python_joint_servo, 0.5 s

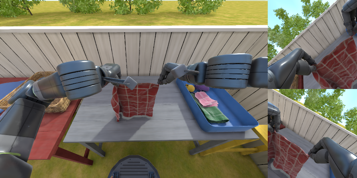R joints 141 57 -120 139 64 -52 89, 402 -125 1114, 22 27 -94, 95 16 27, 0, tips 13 47 123, 22 50 125, 5 47 126, -12 47 122, -28 49 109. L joints 81 30 -56 138 43 -112 72, 402 72 1113, 34 -4 -94, -93 14 -34, 0, tips 14 -40 125, 22 -52 126, 8 -49 126, -12 -47 122, -28 -49 109. Torso joints 290. Base. Head 0 43. Camera 94 -1 1383, 70 0 -71, 0 -100 0
right.servo_j([2.465, 0.994, -2.099, 2.426, 1.115, -0.915, 1.554])
right.gripper.move(0.000)
right.move_thumb(0.013, 0.047, 0.123)
right.move_index(0.022, 0.050, 0.125)
right.move_middle(0.005, 0.047, 0.126)
right.move_ring(-0.012, 0.047, 0.122)
right.move_little(-0.028, 0.049, 0.109)
left.servo_j([1.419, 0.524, -0.976, 2.413, 0.745, -1.958, 1.261])
left.gripper.move(0.000)
left.move_thumb(0.014, -0.040, 0.125)
left.move_index(0.022, -0.052, 0.126)
left.move_middle(0.008, -0.049, 0.126)
left.move_ring(-0.012, -0.047, 0.122)
left.move_little(-0.028, -0.049, 0.109)
torso.move(0.290)
base.move(0.000, 0.000, 0.000)
head.move(0.000, 0.750)

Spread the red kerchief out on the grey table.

right.servo_j([2.310, 0.939, -2.145, 2.305, 0.932, -0.843, 1.574])
right.move_thumb(0.019, 0.077, 0.106)
right.move_index(0.019, 0.030, 0.116)
right.move_middle(0.005, 0.037, 0.120)
right.move_ring(-0.012, 0.048, 0.122)
left.servo_j([1.405, 0.584, -1.139, 2.278, 0.645, -1.726, 1.251])
left.move_thumb(0.020, -0.076, 0.106)
left.move_index(0.019, -0.029, 0.115)
left.move_middle(0.005, -0.038, 0.120)
